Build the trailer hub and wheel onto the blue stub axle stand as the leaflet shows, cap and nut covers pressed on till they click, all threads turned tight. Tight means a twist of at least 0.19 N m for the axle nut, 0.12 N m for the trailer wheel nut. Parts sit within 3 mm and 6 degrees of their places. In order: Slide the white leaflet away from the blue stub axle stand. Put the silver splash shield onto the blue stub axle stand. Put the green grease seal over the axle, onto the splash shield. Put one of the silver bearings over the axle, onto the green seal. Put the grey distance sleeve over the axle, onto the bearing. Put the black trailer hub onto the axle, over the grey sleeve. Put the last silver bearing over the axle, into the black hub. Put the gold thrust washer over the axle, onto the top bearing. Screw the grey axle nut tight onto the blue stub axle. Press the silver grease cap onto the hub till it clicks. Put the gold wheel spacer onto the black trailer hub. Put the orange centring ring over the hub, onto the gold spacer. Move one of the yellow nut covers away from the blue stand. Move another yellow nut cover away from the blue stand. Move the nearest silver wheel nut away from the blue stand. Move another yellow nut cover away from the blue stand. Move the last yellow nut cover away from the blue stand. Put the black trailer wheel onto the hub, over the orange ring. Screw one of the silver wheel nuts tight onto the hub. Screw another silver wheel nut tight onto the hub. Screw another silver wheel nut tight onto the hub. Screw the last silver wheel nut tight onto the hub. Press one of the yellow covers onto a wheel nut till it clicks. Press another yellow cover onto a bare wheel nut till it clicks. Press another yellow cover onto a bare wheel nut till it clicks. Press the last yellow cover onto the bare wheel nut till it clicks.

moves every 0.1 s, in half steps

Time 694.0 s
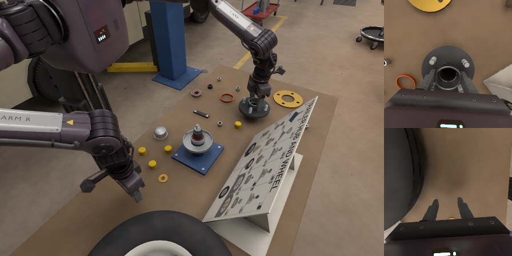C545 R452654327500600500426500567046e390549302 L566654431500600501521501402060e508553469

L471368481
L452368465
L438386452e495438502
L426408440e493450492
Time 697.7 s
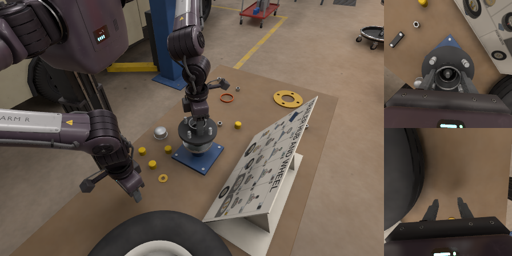C545 R451654327500600500426500567046e391549302 L502634377500600500519500402060e497532445

L498510504
L496514505
L497508503e494506489
L498500504e494504489
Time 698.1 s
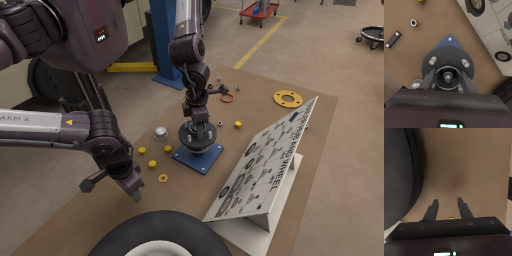C545 R451654327500600500426500567046e391549302 L502638377500600500519500402060e497535444

L498492504e498504495
Le498500495
hold
hold
L498498504500500500512
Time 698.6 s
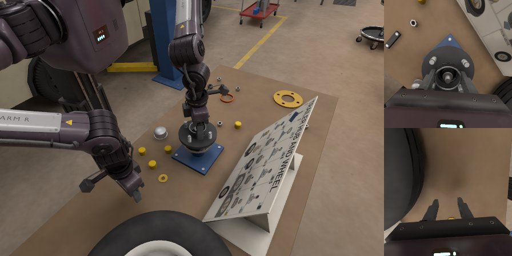C545 R451654327500600500426500567046e391549302 L502638377500600500519500402060e497535444

hold
hold
hold
hold
